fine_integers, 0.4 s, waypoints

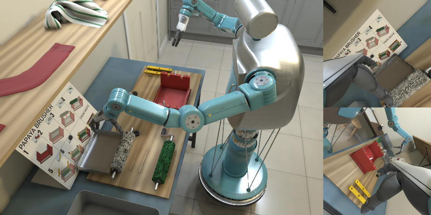R 422 -339 241, 30 -5 -95, 18 98 0, 96, tips 15 -12 123, 21 105 124, 4 106 125. L 681 338 206, -12 2 -99, -98 17 12, 96, tips 16 11 123, 21 -105 124, 4 -106 125. Base. Camera 368 1054 1086, 8 -70 -71, -100 -9 -2
42167,-33893,24114,2496,28179,-386,9600,1506,-1178,12314,2119,10523,12437,406,10619,12530,68101,33803,20554,19729,-23378,-1446,9600,1554,1121,12316,2120,-10526,12437,406,-10614,12528,0,0,0

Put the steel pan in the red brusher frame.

42185,-33880,24098,2495,28181,-390,6799,1525,673,12408,2110,8713,12534,411,8787,12531,68143,33876,12395,19730,-23371,-1439,7813,1554,-179,12416,2112,-9416,12533,412,-9479,12528,5,1,-3
